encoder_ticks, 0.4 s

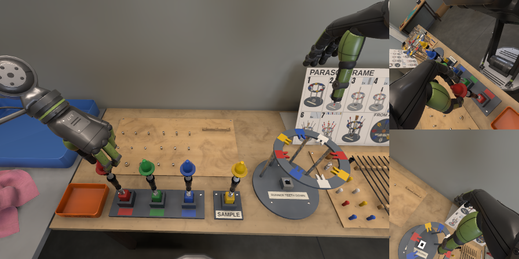R joints 109 63 -71 120 -95 97 -125, 423 -252 412, 0 0 -100, 100 0 0, 96, tips 15 -12 123, 21 106 124, 4 106 125, -13 107 122, -28 104 102. L joints 120 68 -121 117 133 -68 -72, 332 221 238, -1 1 -100, 31 95 0, 31, tips 15 -24 124, 24 -69 125, 6 -70 126, -10 -40 66, -21 -40 59. Torso joints 420. Base. Head 0 49. Camera 101 0 620, 66 0 -75, 0 -100 0
3291,2766,1245,3408,964,3150,624,96,15,-12,123,21,106,124,4,106,125,-13,107,122,-28,104,102,3414,2825,669,3383,3565,1272,1232,31,15,-24,124,24,-69,125,6,-70,126,-10,-40,66,-21,-40,59,420,0,0,2048,2047,2602

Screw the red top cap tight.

3289,2766,1243,3407,962,3148,623,96,15,-12,123,21,106,124,4,106,125,-13,107,122,-28,104,102,3525,2978,598,3561,3267,1449,1825,23,15,-28,124,24,-65,125,7,-65,126,-10,-40,65,-22,-40,59,420,0,0,2048,2047,2602
